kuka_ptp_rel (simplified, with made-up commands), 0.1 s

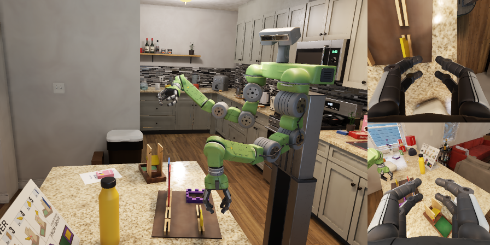R joints 28 7 84 37 113 -124 81, 605 -216 1359, 50 78 -37, 84 -54 -1, 27, tips 18 -22 147, 18 21 146, -18 21 147, -18 -21 147. L joints 23 -12 78 41 53 -144 21, 463 374 1029, -9 3 -100, -97 21 9, 26, tips 19 21 146, 18 -21 146, -18 -21 146, -18 21 147. Torso joints 838. Base. Camera 811 1318 1620, -20 -95 -24, -98 19 4

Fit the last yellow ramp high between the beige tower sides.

R: PTP_REL {A1 0.03, A2 -0.09, A3 0.09, A4 0.04, A5 0.06, A6 -0.04, A7 0.04}
R: GRIP(27.5)
L: PTP_REL {A1 -1.32, A2 1.73, A3 -1.84, A4 -0.11, A5 -1.20, A6 2.63, A7 0.34}
